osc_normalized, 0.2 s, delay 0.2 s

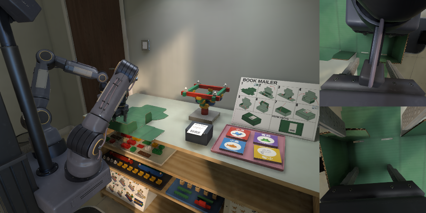R 468 44 16, 0 17 -99, 100 0 0, 86. L 475 132 89, 6 -5 -100, -100 0 -6, 80. Base. Camera -320 -838 579, 76 54 -37, 56 -82 -4

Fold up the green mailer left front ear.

[0.000, 0.000, 0.000, 0.000, 0.000, 0.000, -0.56, 0.192, 0.000, 0.025, 0.002, 0.070, 0.001, -0.72, 0.000, 0.000, 0.000]
